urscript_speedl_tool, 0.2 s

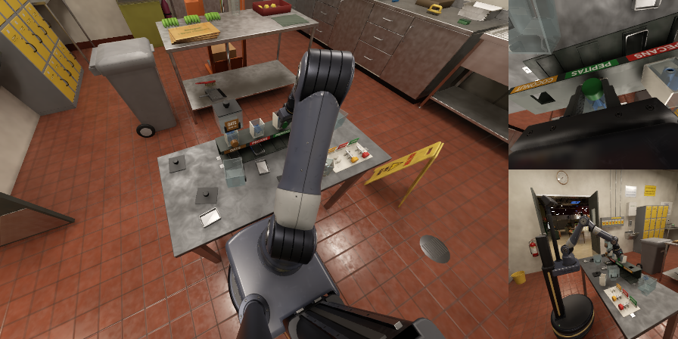R 150 585 668, -14 95 28, -90 0 -44, 34. Base. Head -24 56. Camera 751, 0 83 56, 100 0 0

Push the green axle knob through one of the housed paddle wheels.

speedl(in_tool([0.015, 0.000, -0.002, 0.00, -0.08, 0.00]), a=5)
rq_move(198)
set_base([0.000, 0.000, 0.00])
set_head([0.00, 0.00])
